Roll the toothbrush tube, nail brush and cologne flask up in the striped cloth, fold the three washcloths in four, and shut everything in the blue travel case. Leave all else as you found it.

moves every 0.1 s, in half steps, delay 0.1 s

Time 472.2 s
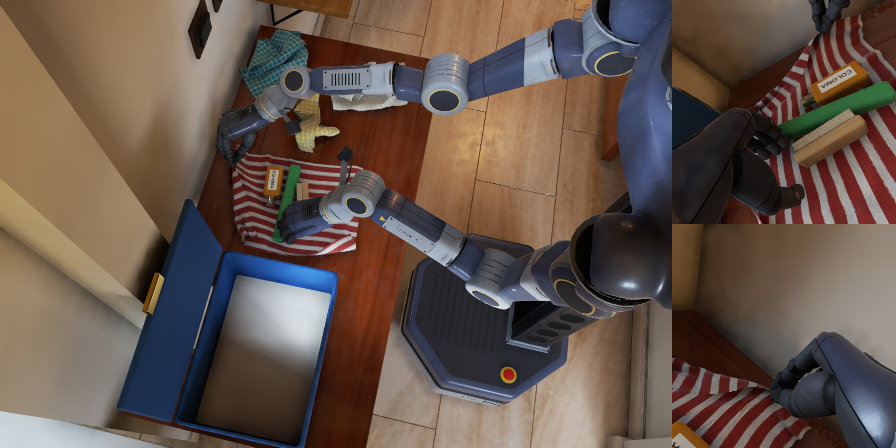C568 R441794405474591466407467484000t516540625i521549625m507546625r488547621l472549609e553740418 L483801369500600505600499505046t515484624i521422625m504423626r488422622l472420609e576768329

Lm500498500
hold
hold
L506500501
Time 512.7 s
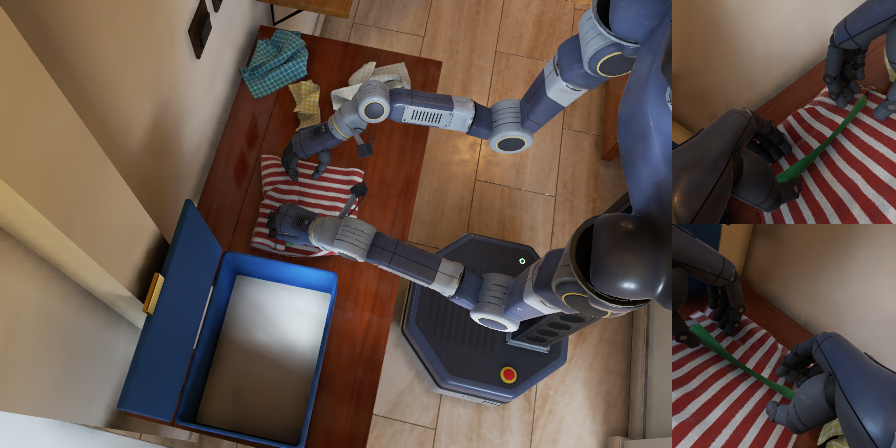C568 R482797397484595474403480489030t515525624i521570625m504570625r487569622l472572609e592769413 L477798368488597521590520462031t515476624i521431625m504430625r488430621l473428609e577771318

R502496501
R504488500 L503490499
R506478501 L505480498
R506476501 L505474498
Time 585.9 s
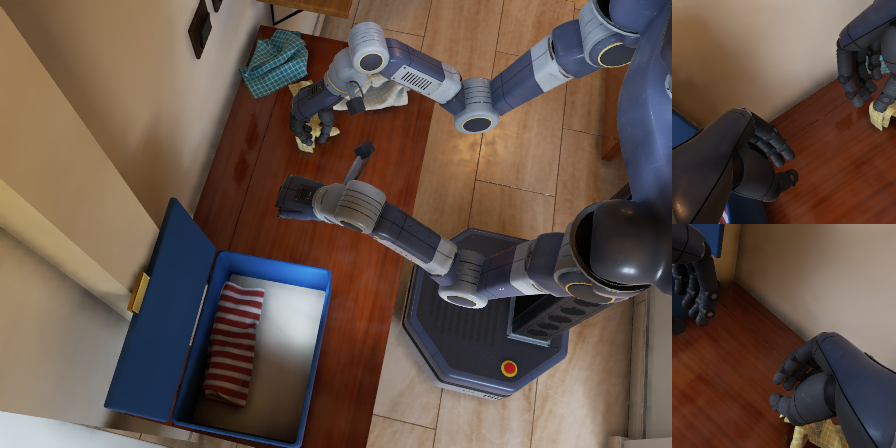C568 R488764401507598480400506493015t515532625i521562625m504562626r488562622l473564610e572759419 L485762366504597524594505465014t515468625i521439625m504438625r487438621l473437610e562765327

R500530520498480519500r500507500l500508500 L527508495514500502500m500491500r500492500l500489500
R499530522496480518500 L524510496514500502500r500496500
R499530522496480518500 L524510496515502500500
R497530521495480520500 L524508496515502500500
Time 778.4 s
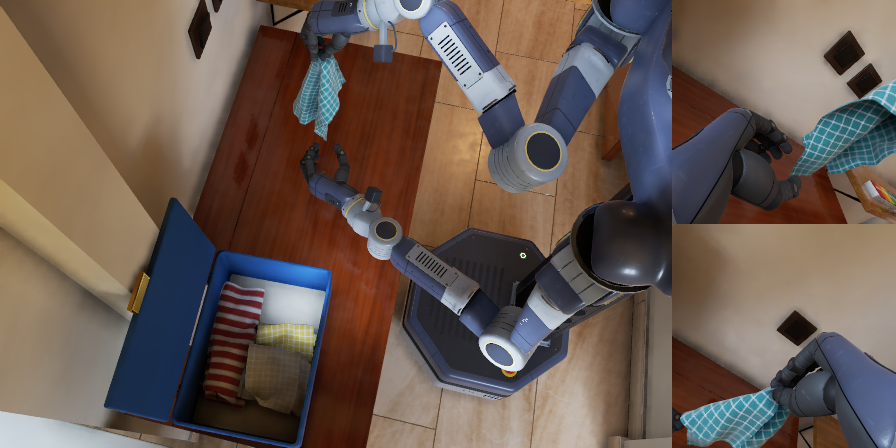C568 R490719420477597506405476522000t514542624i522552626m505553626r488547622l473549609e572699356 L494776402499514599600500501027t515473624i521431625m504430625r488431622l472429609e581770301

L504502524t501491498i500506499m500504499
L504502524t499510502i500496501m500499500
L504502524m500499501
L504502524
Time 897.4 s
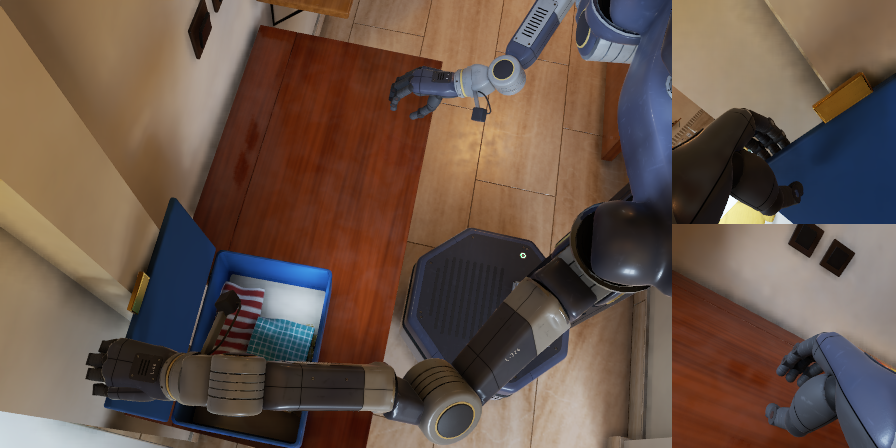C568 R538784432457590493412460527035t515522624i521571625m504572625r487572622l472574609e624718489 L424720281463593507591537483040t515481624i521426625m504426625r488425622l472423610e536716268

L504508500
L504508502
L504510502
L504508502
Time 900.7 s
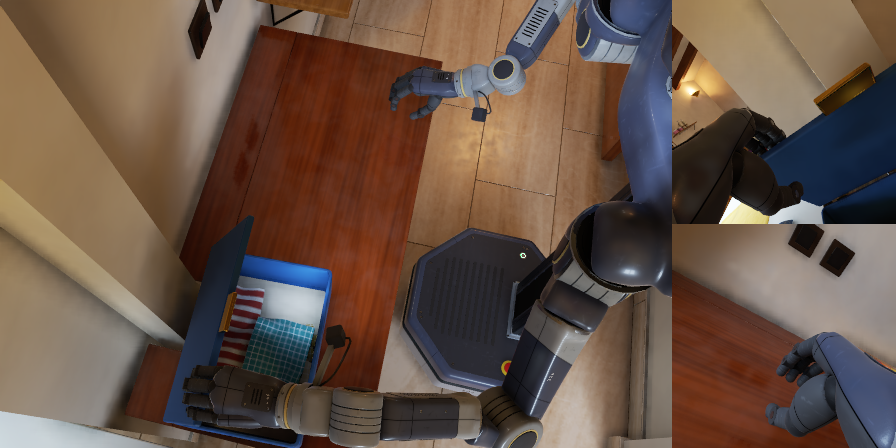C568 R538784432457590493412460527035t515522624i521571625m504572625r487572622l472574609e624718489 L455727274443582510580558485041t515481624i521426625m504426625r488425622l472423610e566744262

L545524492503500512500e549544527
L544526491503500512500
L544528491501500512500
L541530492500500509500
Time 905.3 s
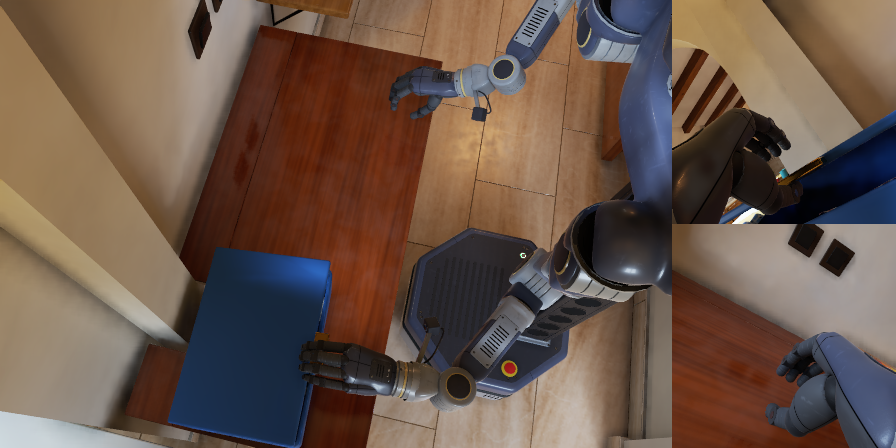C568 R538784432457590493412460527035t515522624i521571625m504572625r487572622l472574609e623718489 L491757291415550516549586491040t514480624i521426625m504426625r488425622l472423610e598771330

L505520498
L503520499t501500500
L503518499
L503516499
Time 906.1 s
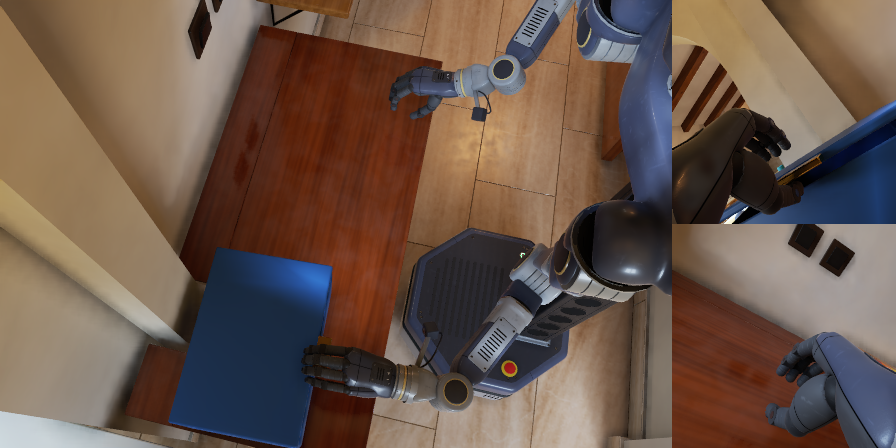C568 R538784432457590493412460527035t515522624i521571625m504572625r487572622l472574609e623718489 L491765291415550516549586491040t515481624i521426625m504426625r488425622l472423610e598770332

L501510498
L501508498
L501508498
L503508499
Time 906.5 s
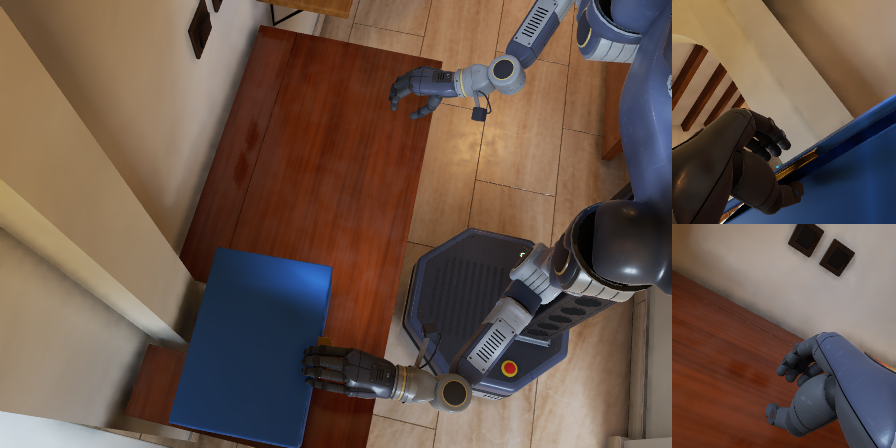C568 R538784432457590493412460527035t515522624i521571625m504572625r487572622l472574609e623718489 L491768291415550516549586491040t515481624i521426625m504426625r488425622l472423610e598770333

L503506499
L501504498
L501502498
hold
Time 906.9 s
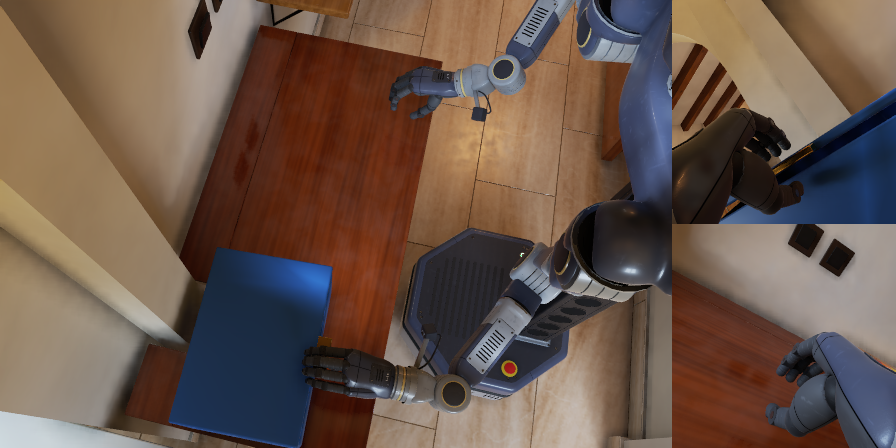C568 R538784432457590493412460527035t515522624i521571625m504572625r487572622l472574609e623718489 L491769291415550516550586491040t515481624i521426625m504426625r488425622l472423610e598770333

hold
L503500499500500496500
L502500501498500486500
L502502501497500479500
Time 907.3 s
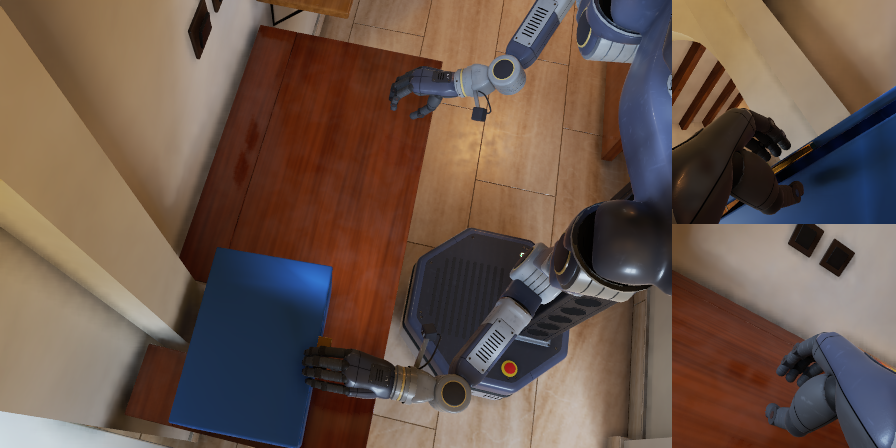C568 R538784432457590493412460527035t515522624i521571625m504572625r487572622l472574609e623718489 L492770291417553516552585491040t515481624i521426625m504426625r488425622l472423610e598770333

L500502500497500479500
L500502500497500479500
L500502500496500480500
L501504498498500486500
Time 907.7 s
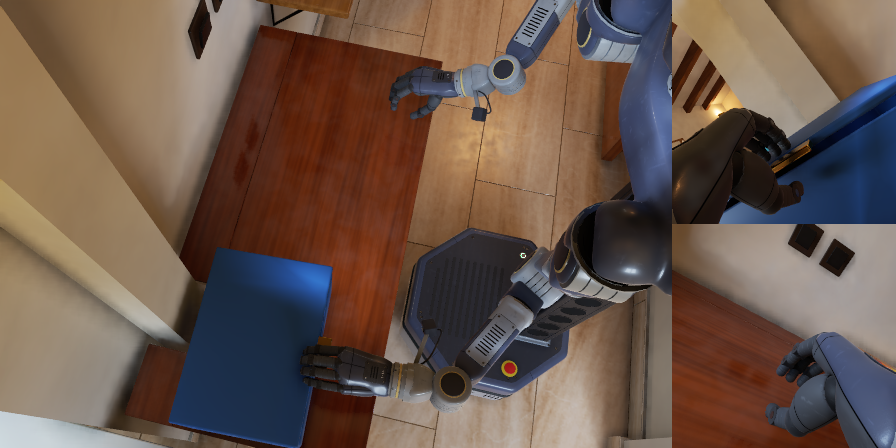C568 R538784432457590493412460527035t515522624i521571625m504572625r487572622l472574609e623718489 L492771291427566514565575488041t515481624i521425625m504425625r488425622l472423610e599770331

L501508498498500490500
L501510498
L501514498i500501500
L498516499m500503500
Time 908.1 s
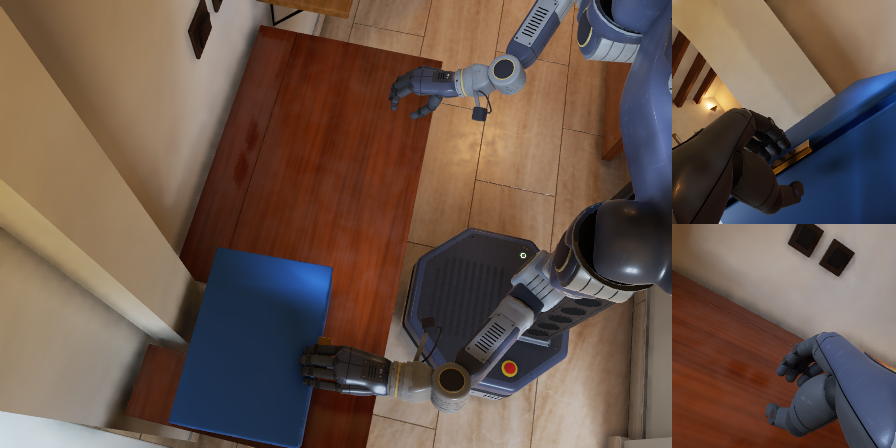C568 R539784432457590493412460527035t515522624i521571625m504572625r487572622l472574609e623718489 L492771291430570512569571487042t515481624i521424625m504423625r488425622l472423610e599771329

L498516499i500502500m500504500
L501510498m500502500
L501514498
Lm500504499
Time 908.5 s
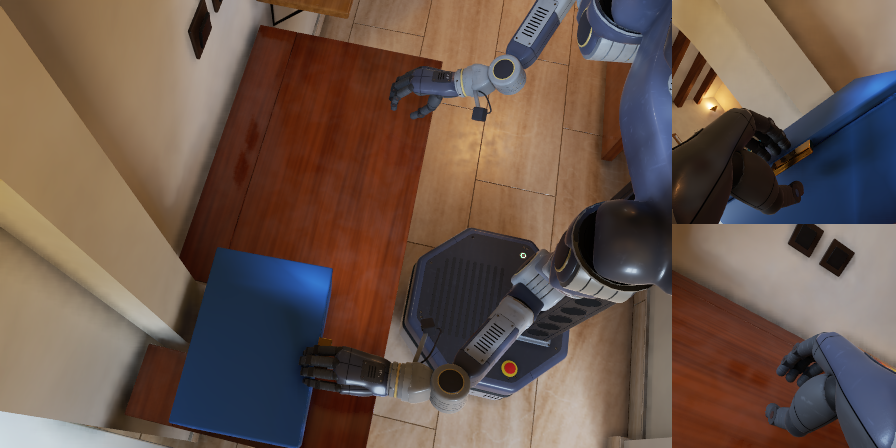C568 R539784432457590493412460527035t515522624i521571625m504572625r487572622l472574609e623718489 L492773291430570512569571487042t515481624i521425625m504423625r488425622l472423610e599771329

hold
L498512499i500503500m500506499
hold
Li500504500m500507500
R501498498t500492500i500509500m500509500r500509500l500508500 L498508499t500510500i500493500m500497500r500490500l500490500
R502496496502500501500t500483500i500517500m500515500r500517500l500517499 L501504498t500519500i500482500m500490501r500482500l501486499
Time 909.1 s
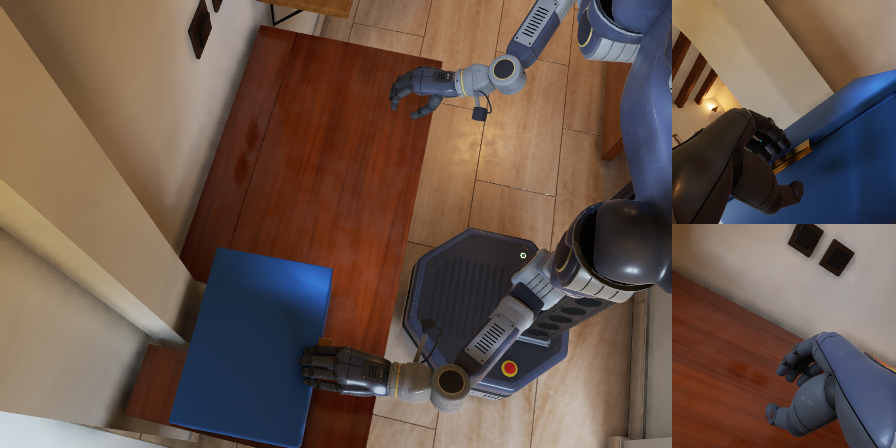C568 R539784432457590493412460527035t515522624i521572625m504572625r487572622l472574609e623718489 L492773291430570512569571487043t515481624i521424626m504422625r488425622l472422610e599771330

R503492497t500476500i500524500m500520500r500518501l500522496 L501500498t500525500i500470498m500477500r500482500l501482496
R505492498t501475499i500525499m500525500r500524500l500522493e512500499 L501490498t500520500i500476498m500473500r500481500l500485494
R505492498t501482499i500518499m500520500r500519500e517504497 L510486498t500515499i500490499l499488494
R508492497499500502500t500489498m500513499r500513499l500508496 L522488495501500498500i500498499m500492499r500491499
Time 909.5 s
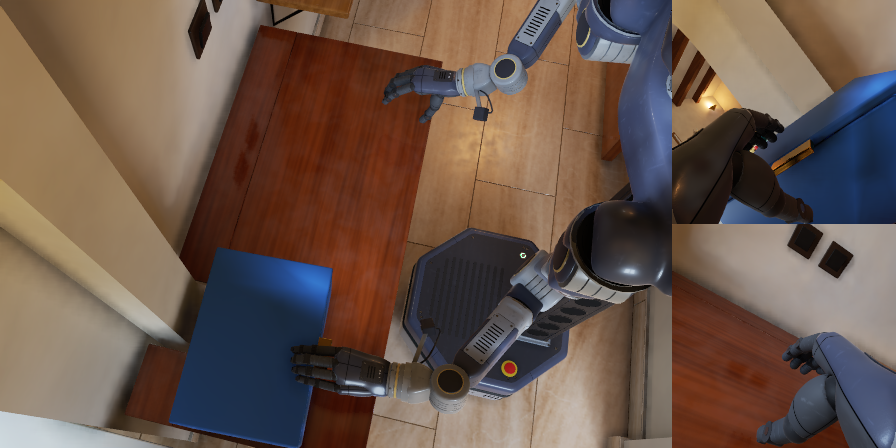C568 R539783432457590494412460527090t515494624i521601625m504598626r487598623l472600604e625718489 L492772291431571513570570487096t515507624i521394624m504397626r488401622l473402605e599771329

R507492499t500496499r500505499 L529490494r500494499l499495497
R505494498e512504497 L529490494499500497500i500499500
R503492499e516508494 L527488493
R505492498e518506495 L527484495500502496500
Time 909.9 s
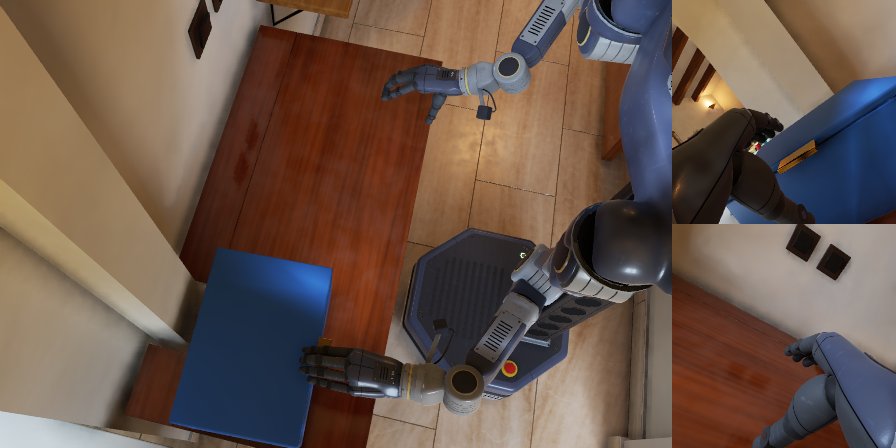C568 R540782432456590494413459527096t515488623i521606624m504606625r487607622l472605602e628718488 L498770290432572512571569487096t515512623i521394624m504393625r488394621l472399604e599770332

R506492496501500503500 L528482497501504494500
R505494498 L528482497499504493500
R505494498e513504495 L527480499498504495500
R505492498e519506493 L527480499498504495500
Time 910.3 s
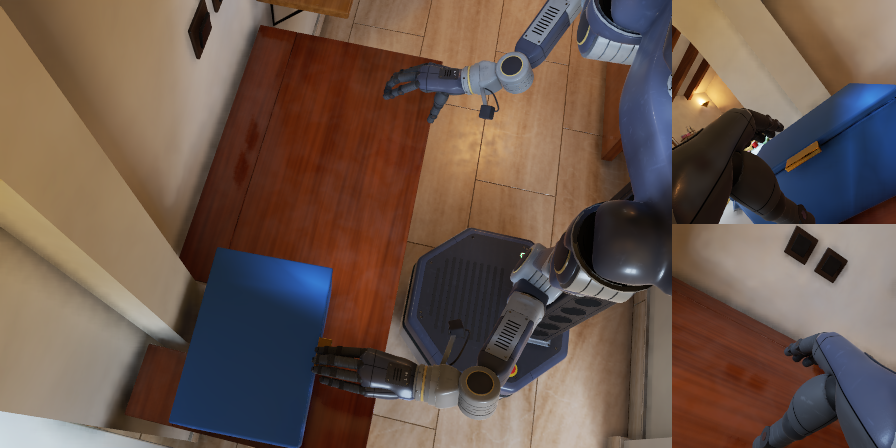C568 R541780432455589494413458527096t515488623i521606624m504606625r487607622l472605602e631719487 L504766289435575513574566485096t515512623i521394624m504393625r488393621l472399604e598770332

R505492498e516506494 L529482500499504493500
R505492498e516506494 L530480502499504493500
R505492498e517506492 L529478504499506493500
R505492498e520508489 L529478504499506493500
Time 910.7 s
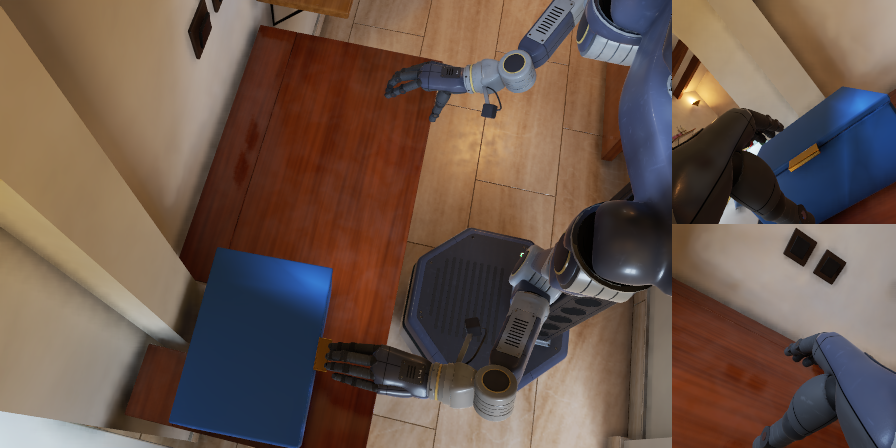C568 R541779431455589494413458527096t515488623i521606624m504606625r487607622l472605602e635721486 L510762290440578514576562481096t515512623i521394624m504393625r488393621l472399604e598771332

R505494498e520510489 L529480504499504493500
R505494498501500503500e519508491 L530480507499504493500
R505492498e520508489 L530478507499506493500
R506492496e524510487 L528478506499506493500
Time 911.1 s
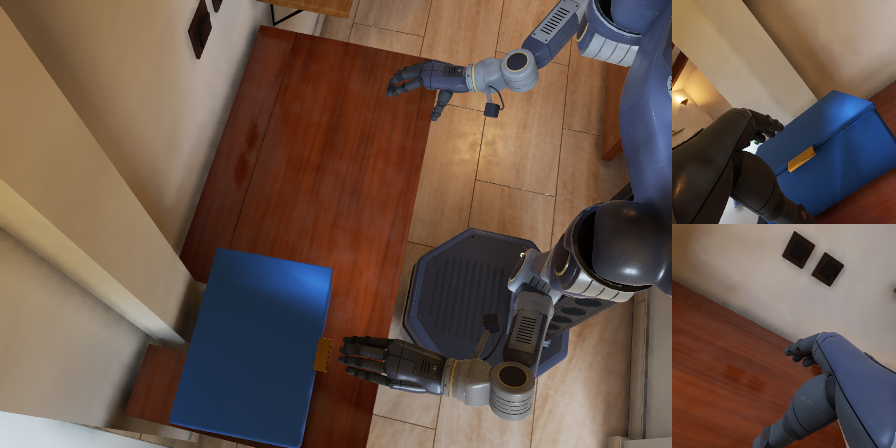C568 R542777431454589494414457527096t515488623i521606624m504606625r487607622l472605602e639722484 L517757291445582515579557478096t515512623i521394624m504393625r488393621l472398604e597771330

R508492497e531514481 L529480504499504493500
R507494499e539522472 L531480505499504493500
R505496498e533520475 L524484504500504496500
R503496499
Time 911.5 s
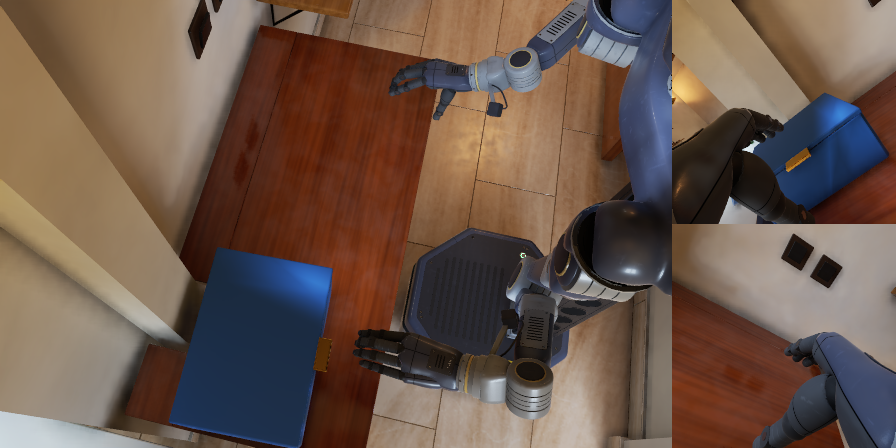C568 R543776431454589495414457527096t515488623i521606624m504606625r487607622l472605602e646726480 L523753293450585516581553474096t515512623i521394624m504393625r488393621l472398604e596771327

L503498499
hold
hold
hold
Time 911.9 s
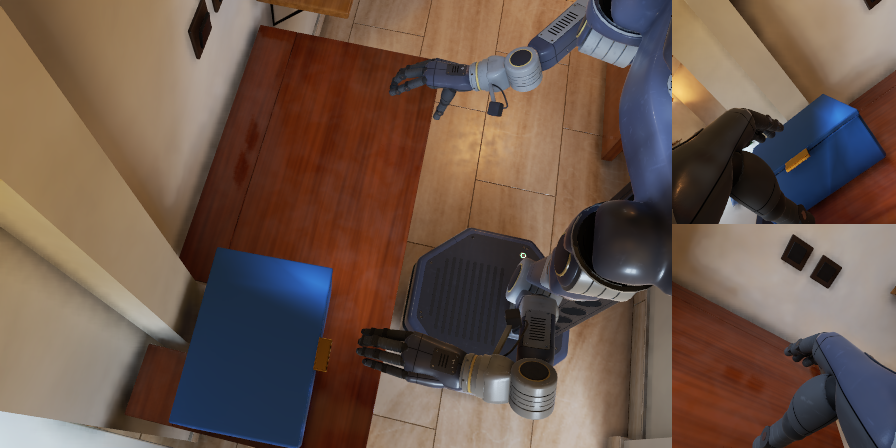C568 R543776431454589494414457527096t515488623i521606624m504606625r487607622l472605602e648727478 L524752293450585516581553474096t515512623i521394624m504393625r488393621l472398604e595772326

hold
hold
hold
hold
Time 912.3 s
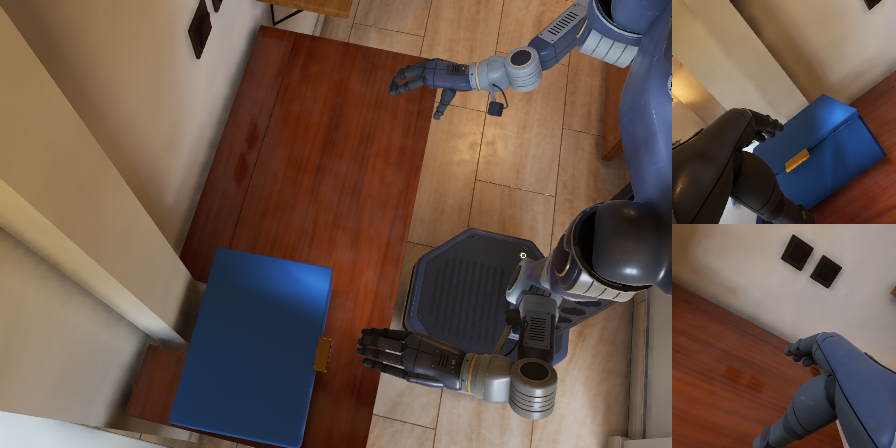C568 R543776431454589494414457527096t515488623i521606624m504606625r487607622l472605602e648727478 L524752293450585516581553474096t515512623i521394624m504393625r488393621l472398604e595772326

hold
hold
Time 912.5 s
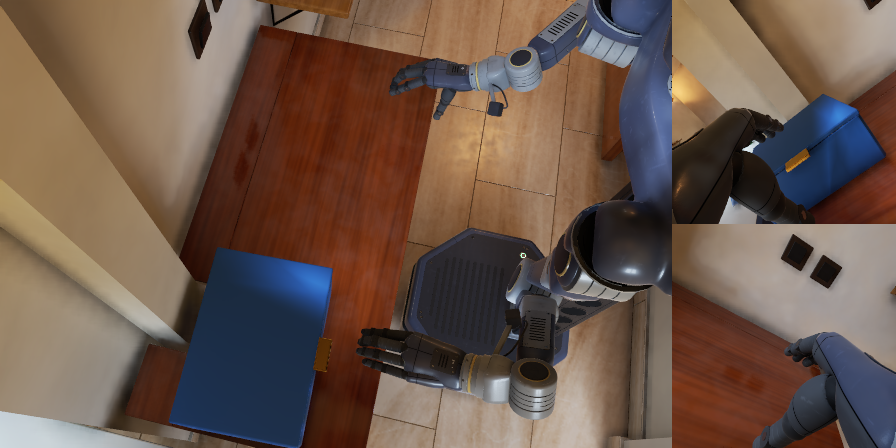C568 R543776431454589494414457527096t515488623i521606624m504606625r487607622l472605602e648727478 L524752293450585516581553474096t515512623i521394624m504393625r488393621l472398603e595772326

hold
hold
hold
hold
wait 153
done
